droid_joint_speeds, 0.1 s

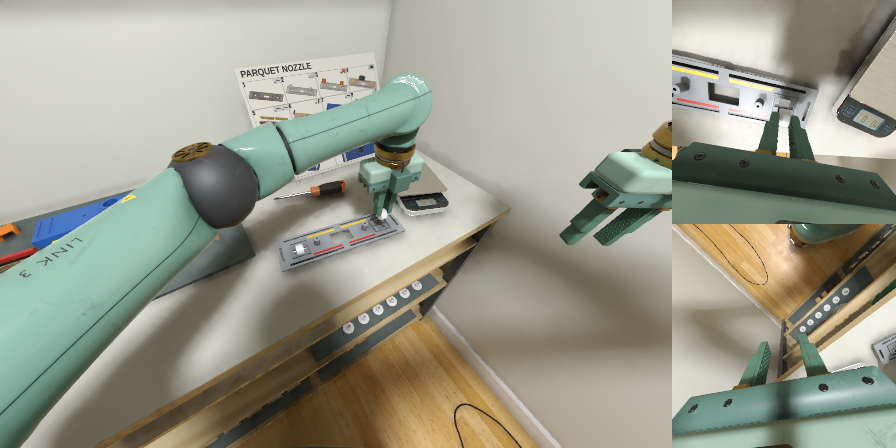R joints 145 72 -113 116 148 -122 85, 452 -360 154, -1 -1 -100, 0 100 -1, 40. L joints 106 -12 -81 47 123 -118 -57, 594 -87 68, 0 -1 -100, 41 -91 1, 15. Torso joints 173. Base. Head 2 47. Camera 225 3 404, 69 3 -73, 4 -100 0

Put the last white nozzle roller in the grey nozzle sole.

[0.00, 0.00, 0.00, 0.00, 0.00, 0.00, 0.00, 0.64, -0.02, -0.02, -0.03, -0.03, -0.06, 0.02, -0.02, 0.93, 0.000, 0.000, 0.000, 0.00, 0.00, 0.00]
